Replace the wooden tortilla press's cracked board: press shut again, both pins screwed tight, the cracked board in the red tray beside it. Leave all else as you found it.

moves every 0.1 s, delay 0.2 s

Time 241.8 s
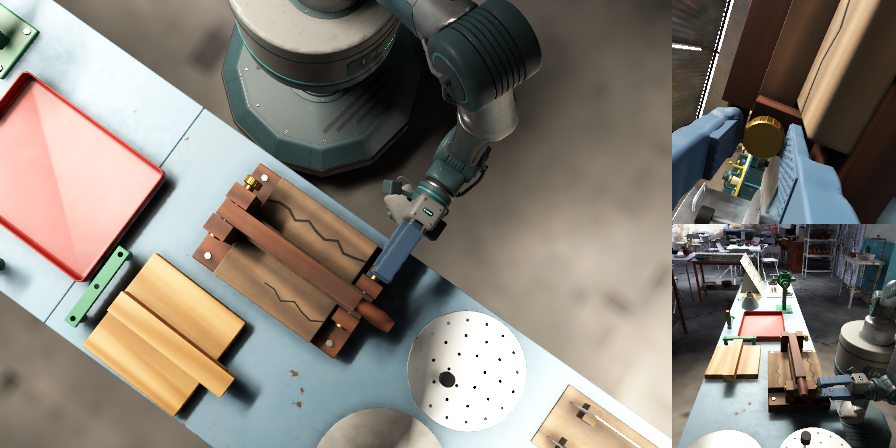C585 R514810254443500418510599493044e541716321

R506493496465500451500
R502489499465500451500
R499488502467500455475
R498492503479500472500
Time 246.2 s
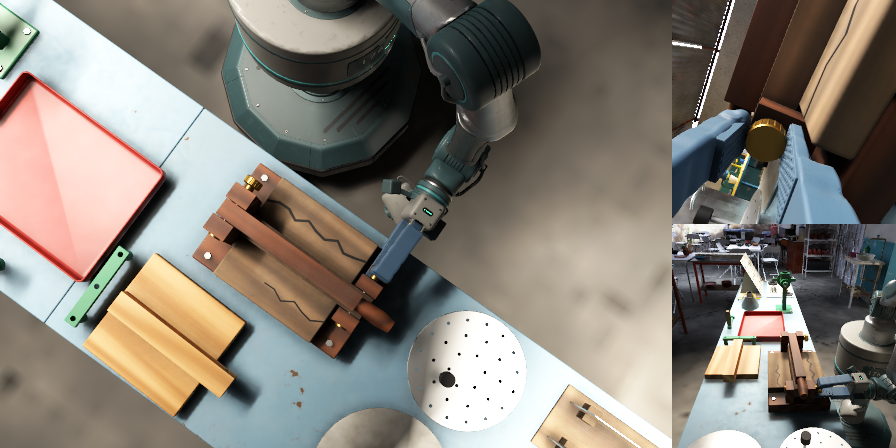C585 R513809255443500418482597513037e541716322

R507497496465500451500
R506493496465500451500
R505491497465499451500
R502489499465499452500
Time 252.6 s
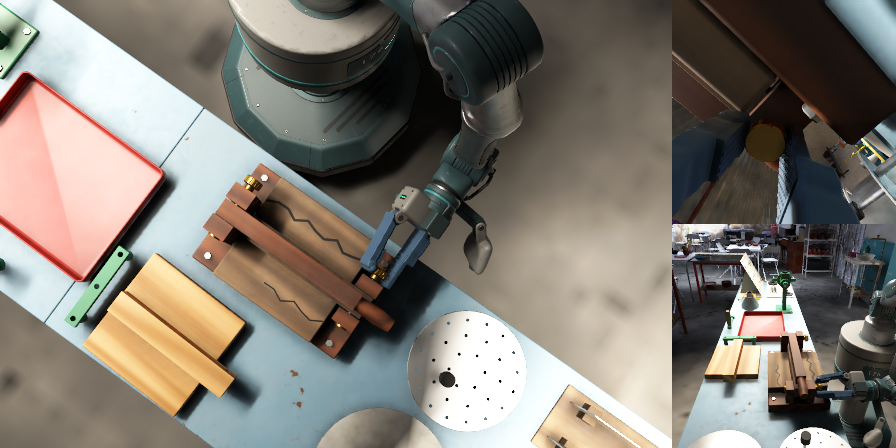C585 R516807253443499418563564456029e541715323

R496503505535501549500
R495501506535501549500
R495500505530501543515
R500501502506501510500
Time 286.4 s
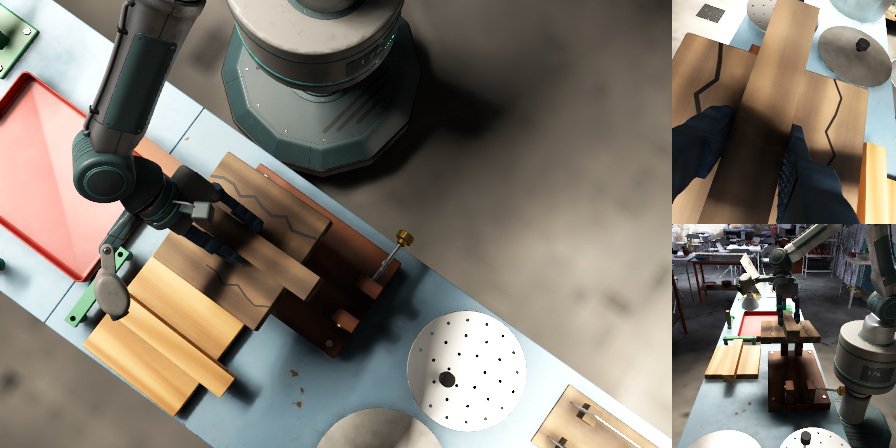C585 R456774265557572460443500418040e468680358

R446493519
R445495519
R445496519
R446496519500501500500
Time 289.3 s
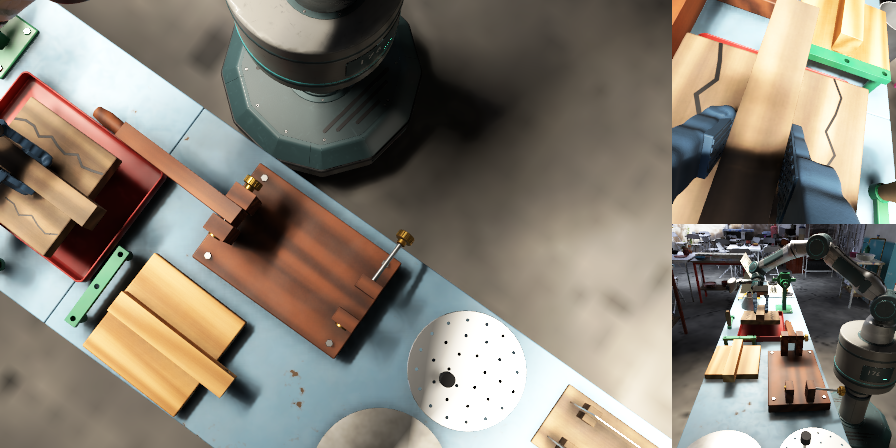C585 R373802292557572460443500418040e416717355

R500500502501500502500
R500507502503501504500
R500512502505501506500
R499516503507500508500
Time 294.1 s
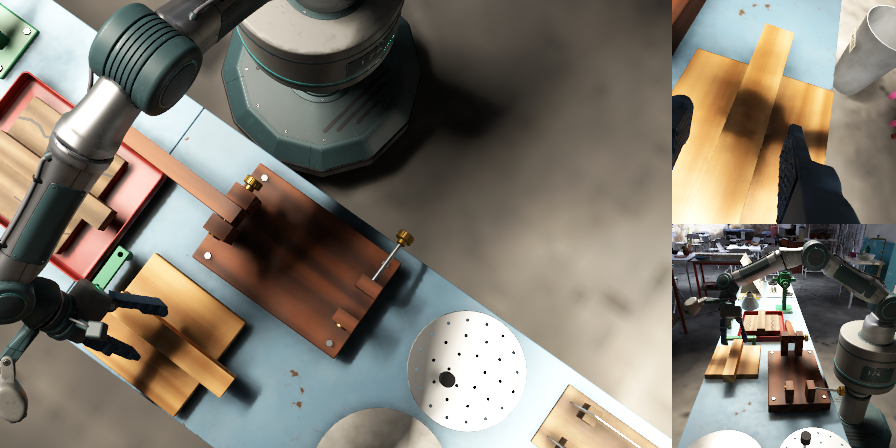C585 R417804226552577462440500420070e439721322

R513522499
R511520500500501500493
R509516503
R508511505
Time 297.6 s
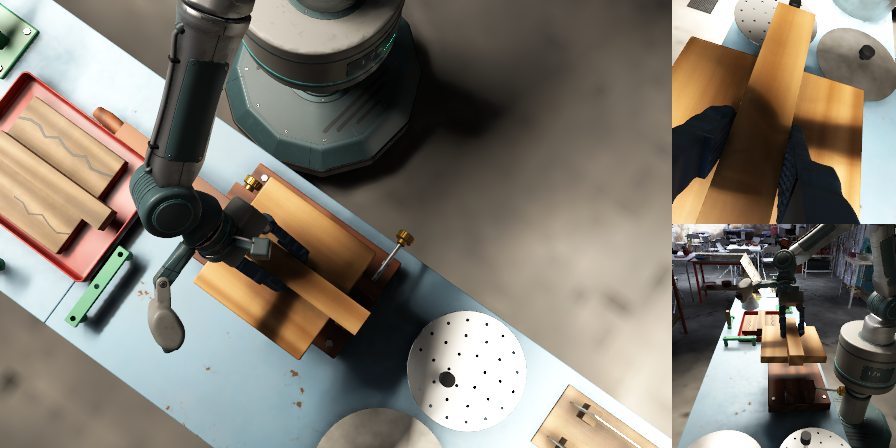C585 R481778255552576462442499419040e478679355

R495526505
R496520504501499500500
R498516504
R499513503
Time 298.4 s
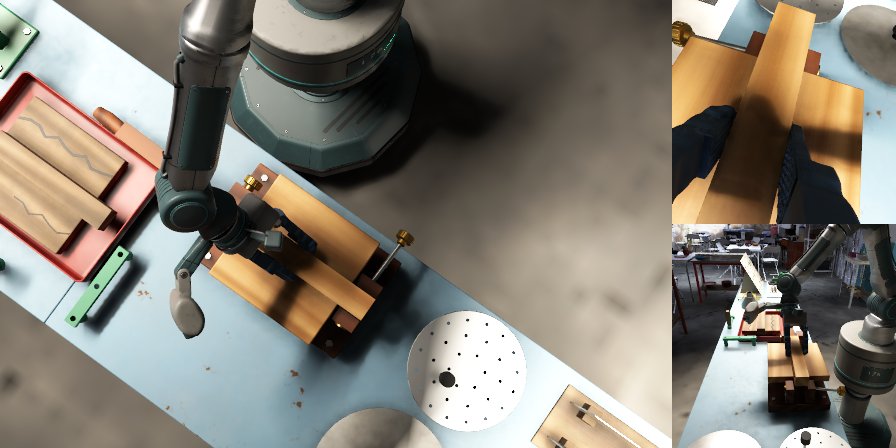C585 R480795257552577463443500418040e474682348

R499499502
R499503502500501499500
R499505502
R500506502
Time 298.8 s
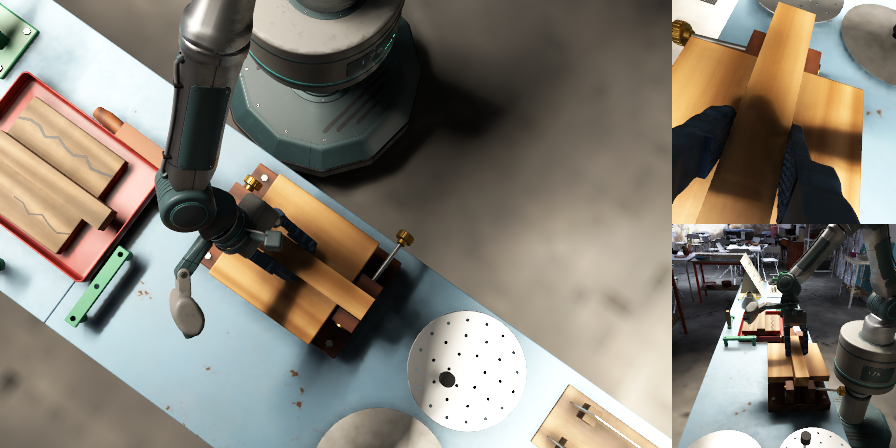C585 R480796257552577463442500418040e474683347

R500508502
R500510502
R499510502
R499510502
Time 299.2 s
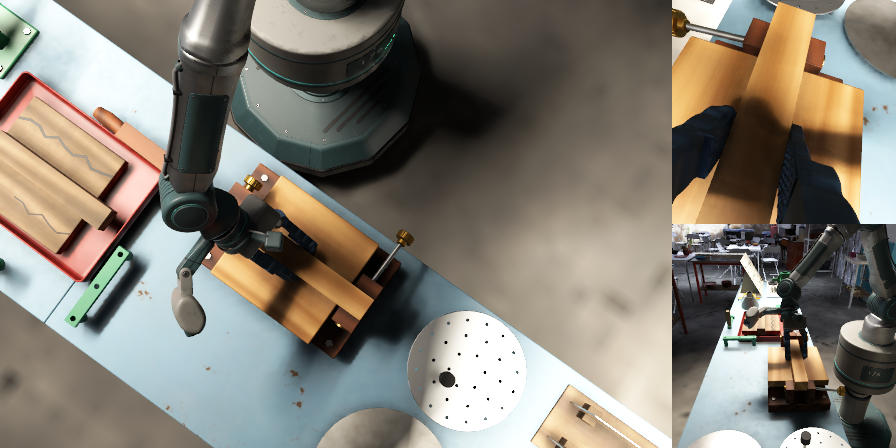C585 R480801258552577462442500419040e473684346

R499508502
R500505502
R500501502
hold
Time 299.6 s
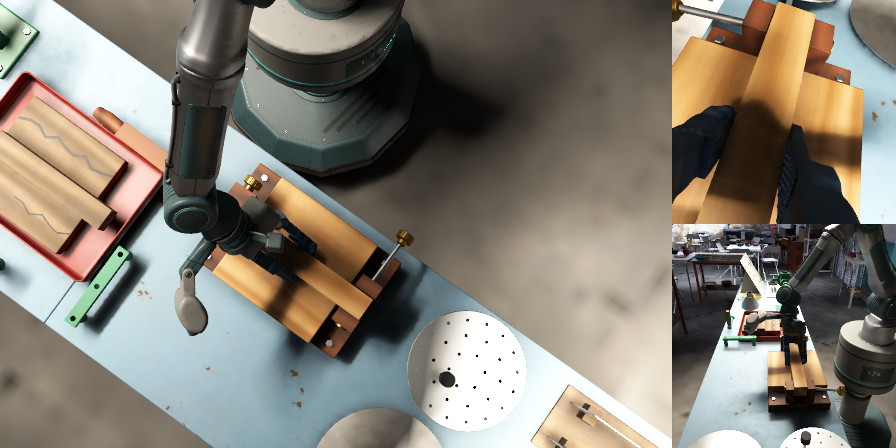C585 R480806257552576462442500418040e472686342

hold
R500499501499500500518
hold
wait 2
R500499501
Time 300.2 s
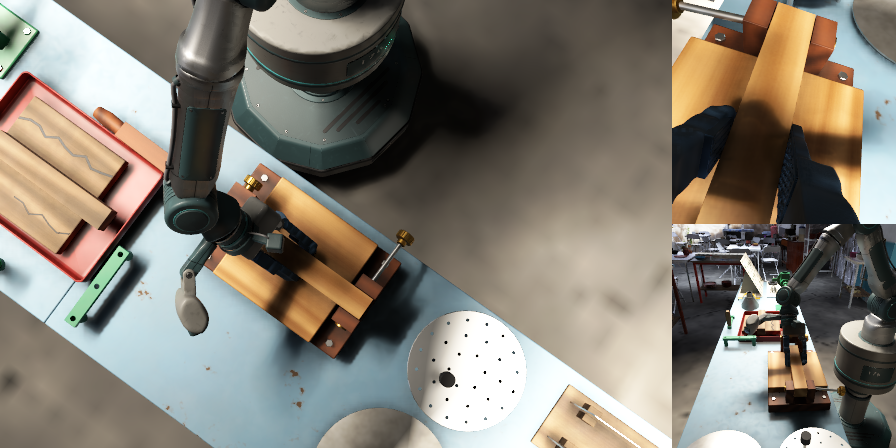C585 R480807258553577463442500418052e471687341

hold
R500497501
R498487499
R495475498
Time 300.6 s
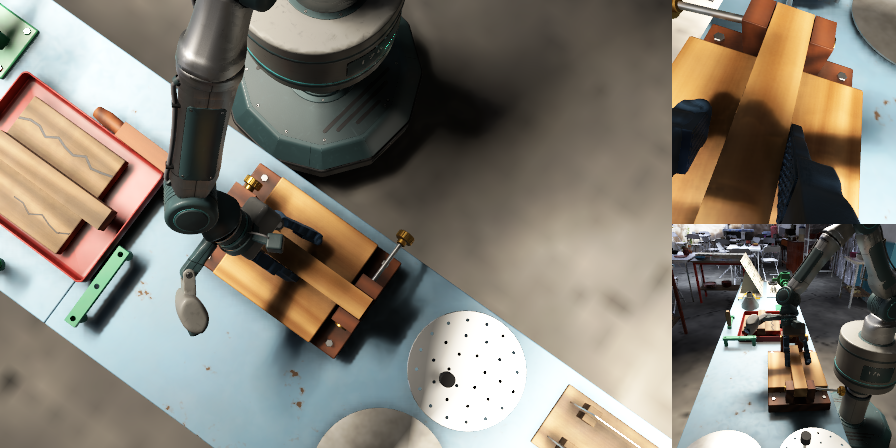C585 R480807257553576463442500418058e471687341

R489464504500500501500
R482458513
R474459520
R468464525501500501500
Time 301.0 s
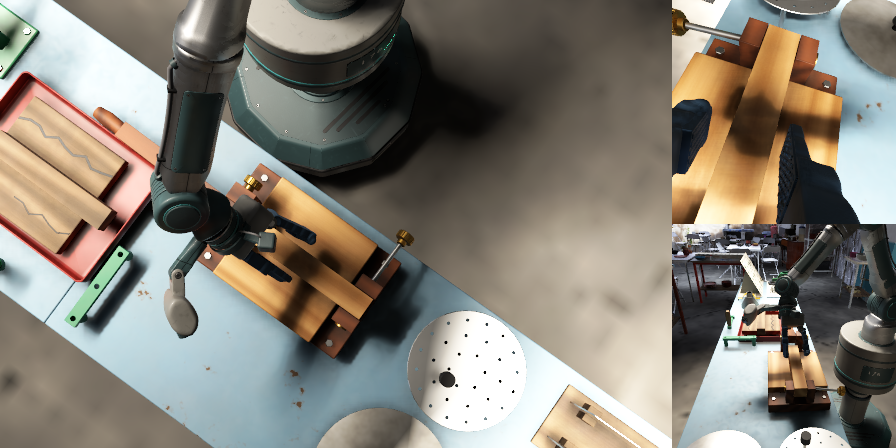C585 R476793259552577463442499419058e473682350

R464470527502500502500
R462474529503500503500
R460480531505500506500
R458485533506499508500
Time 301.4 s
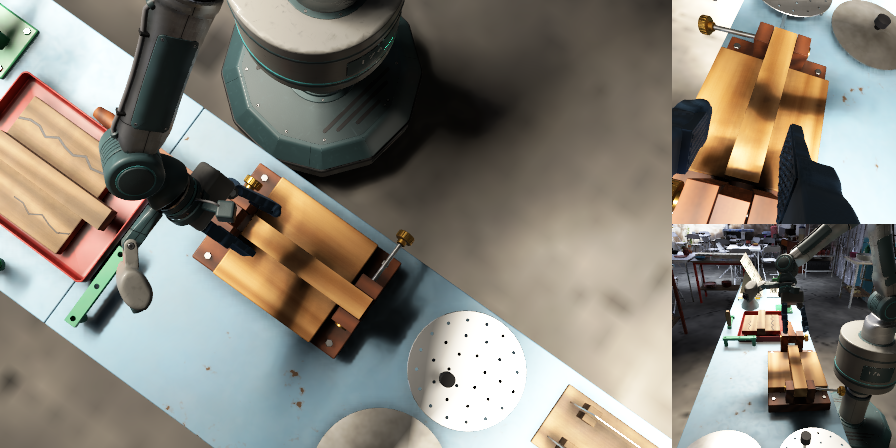C585 R463781268550578463442499419058e473678358

R456492535507499510500
R455498535508500511500
R455502535509500512500
R455505535510500513500
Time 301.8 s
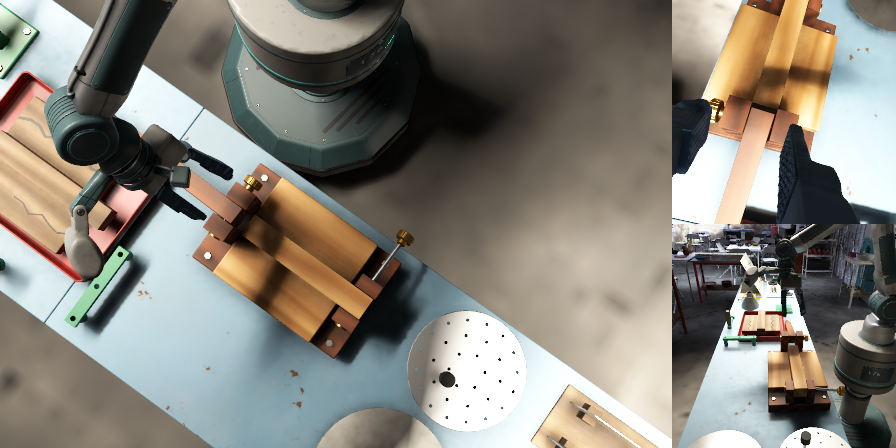C585 R442776283539588472442499419058e472676367

R456510535509500512500
R457515534508500511500
R458521532508500510500
R461526530507500509500
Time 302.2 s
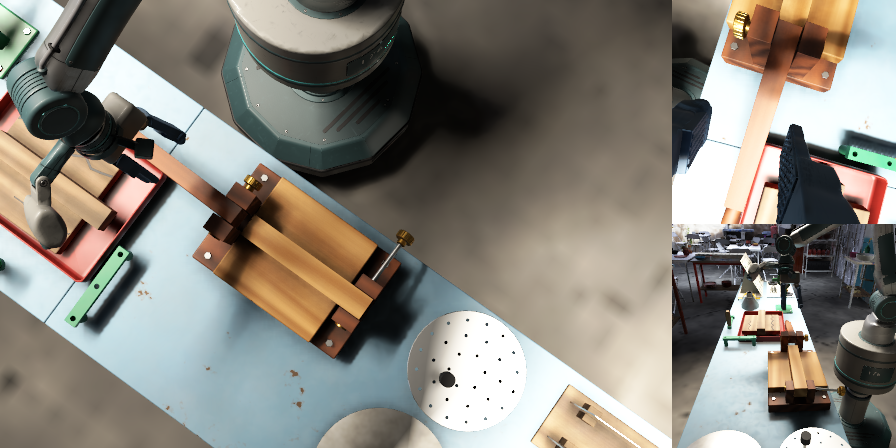C585 R423780298524596483442500418058e469676369

R463530529506500508500
R464532528505500508500
R465534527505500507500
R468534524505500507500
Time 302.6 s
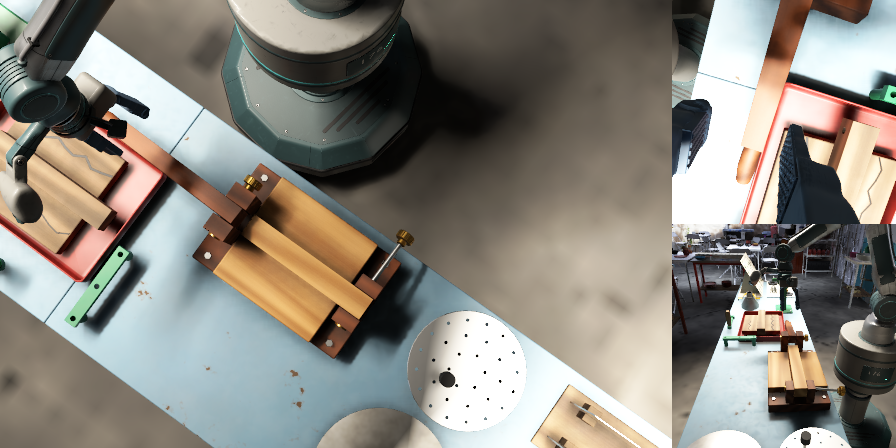C585 R407792310513599491442500418058e462679367

R479534517
R490532509502500503500
R498529503
R501523501
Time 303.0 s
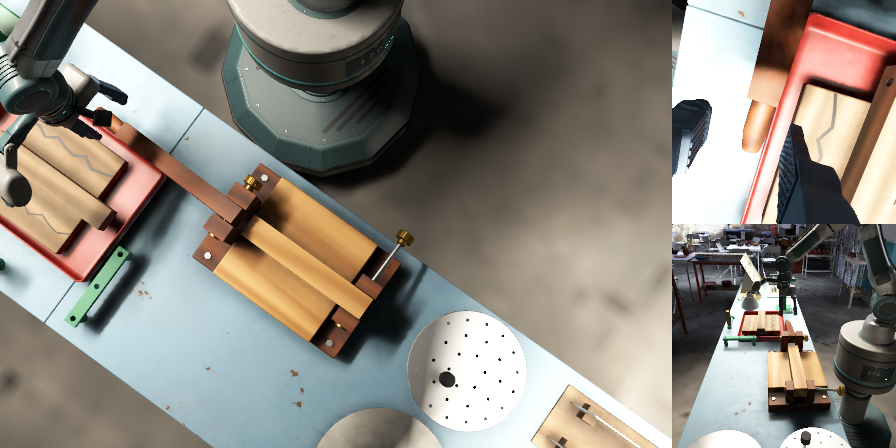C585 R397806317507600495442500419058e454683364

R502513501
hold
hold
hold
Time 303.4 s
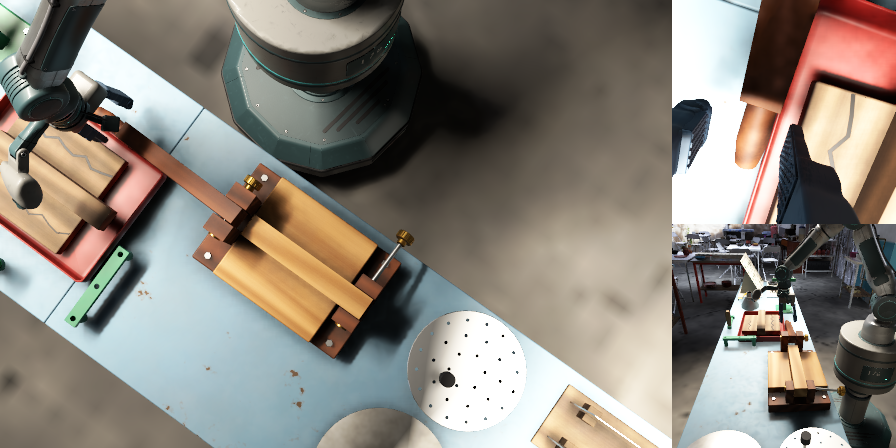C585 R397813317506600496442500419058e451685361

R500499500
hold
R500499499
hold
hold
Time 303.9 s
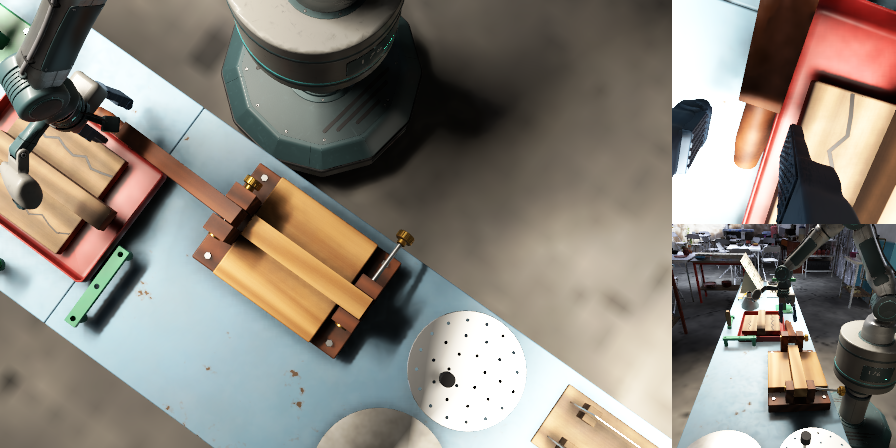C585 R397813316506600496442500419058e451685361

R501499500
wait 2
R503503504500500500491
R505507507500500500484
R505508508
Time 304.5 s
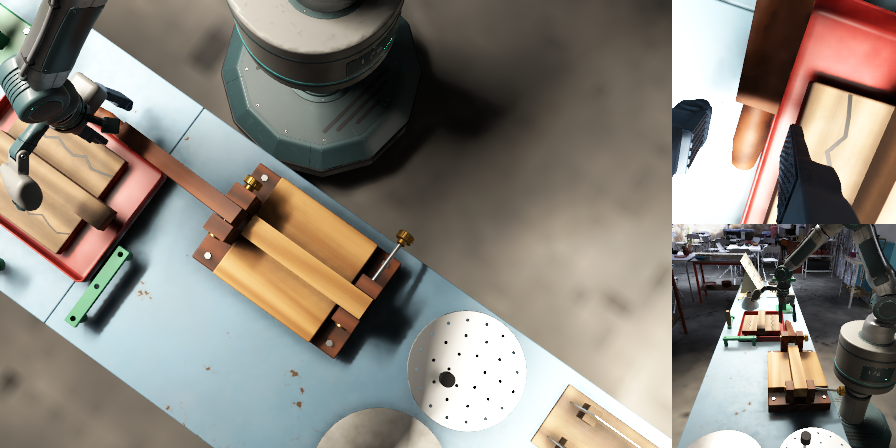C585 R397813316506600496442500419058e451685361

R505506507500499501500
R503503504
hold
R502502502501500499480
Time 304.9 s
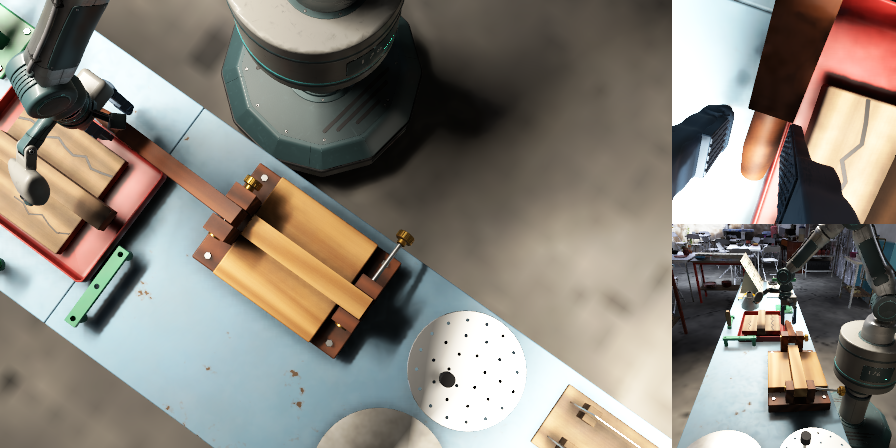C585 R399816319505600496443499418042e451685362

hold
hold
hold
hold
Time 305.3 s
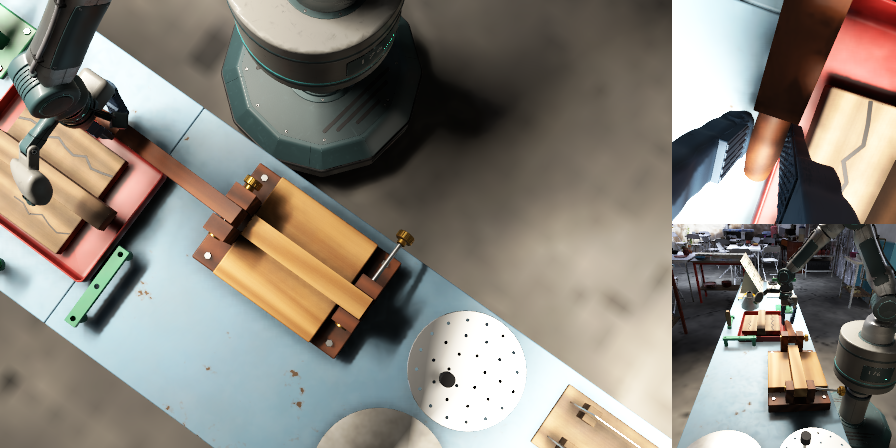C585 R399816319505600496443500418026e451685361

R502502502500501499495
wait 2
R500492503
R498480504
R497465504
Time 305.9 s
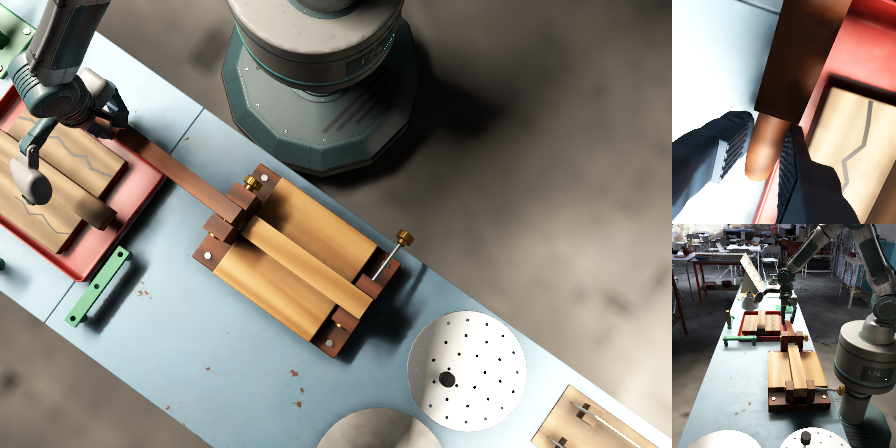C585 R399816319505600496443500418026e452684362

R498454503499500500500
R500447501499499499500
R503444499499499498500
R507444496499500498500
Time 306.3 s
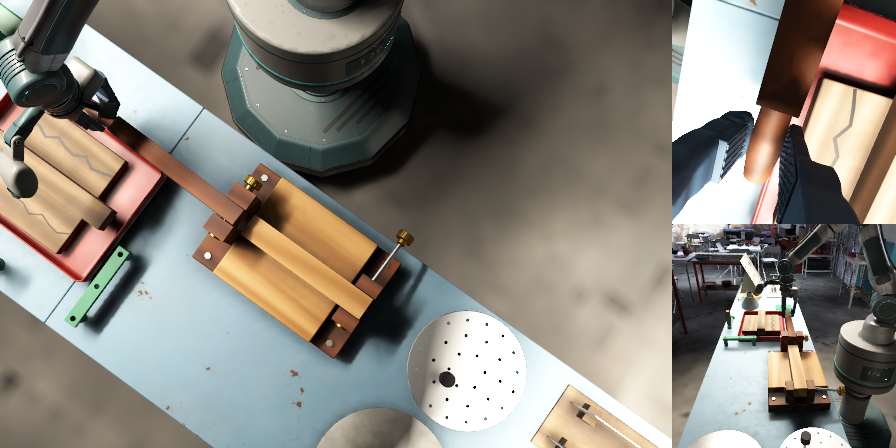C585 R398800320506600495442499418026e459679368

R511445493499500498500
R515446490499500498500
R519448486498500497500
R523450483498500497500
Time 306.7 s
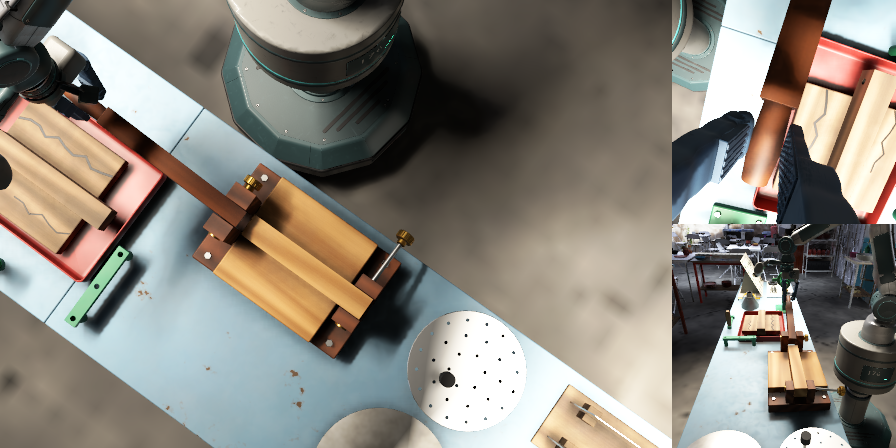C585 R400777318508600494442500418026e468675374

R527453480498499496500
R531457477498500496500
R534460475497500496500
R538465472497500495500
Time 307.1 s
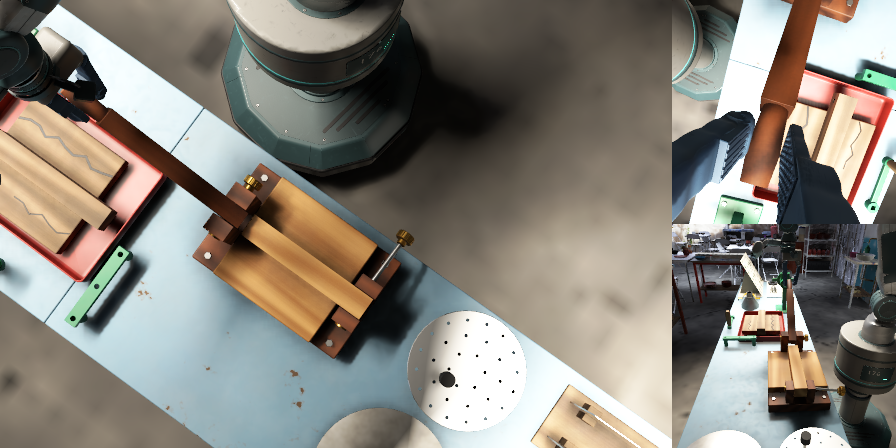C585 R408758312510599492443500418026e474674376

R541469470497500495500
R541474468497500496500
R538476472497500496500
R522486484
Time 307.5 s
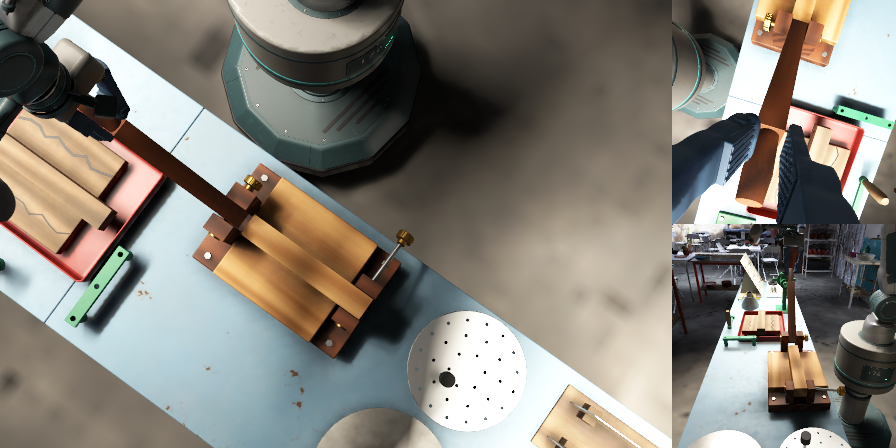C585 R425740299516598489443500418021e480673376

R507496495
hold
hold
hold
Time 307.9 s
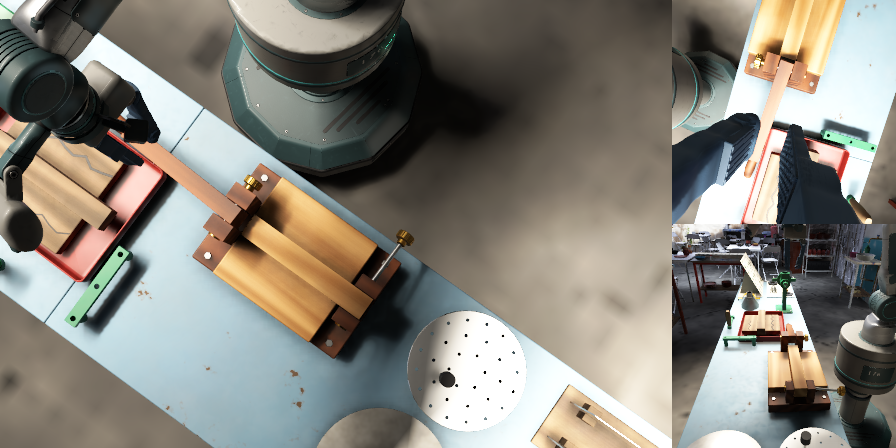C585 R432735293518598487443500418021e480673376

R496510504500500501518
R491523507501500501533
R486535510501500501500
R483542511501500501518
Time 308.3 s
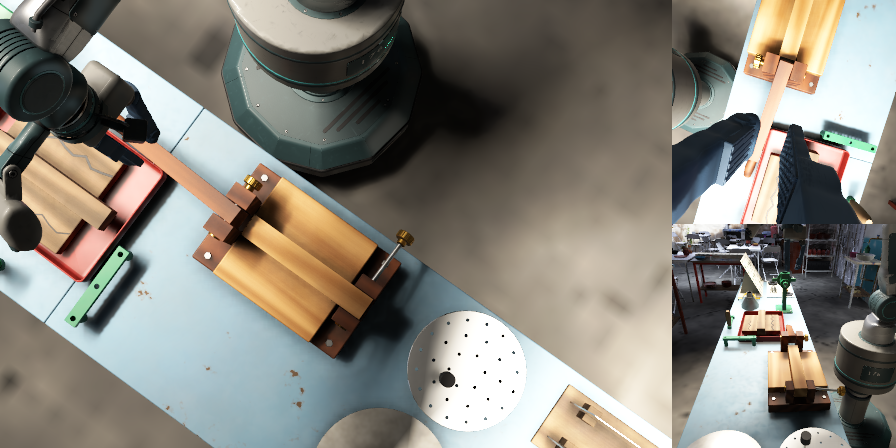C585 R431739294518598487443500418027e480673376

R482545513501500502500
R482546513
R482545513501500502500
R482546512501500502500
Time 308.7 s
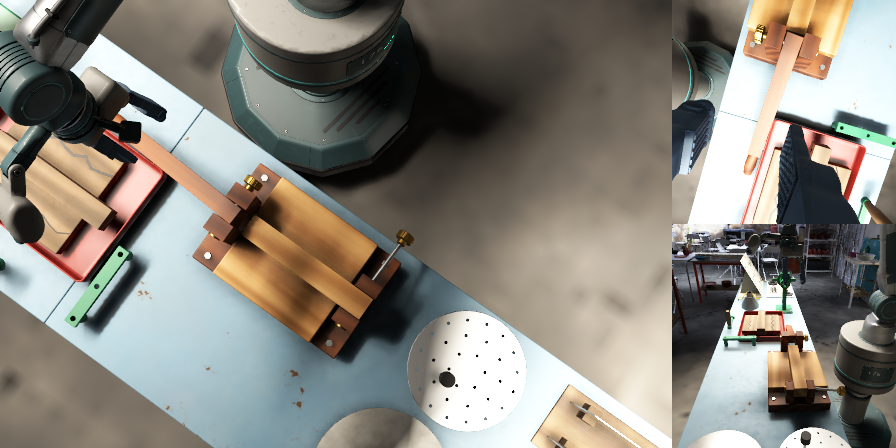C585 R424757299517598489443501418056e476674374

R482546512501500503500
R482545513
R482545513501501502500
R482545512501501502500
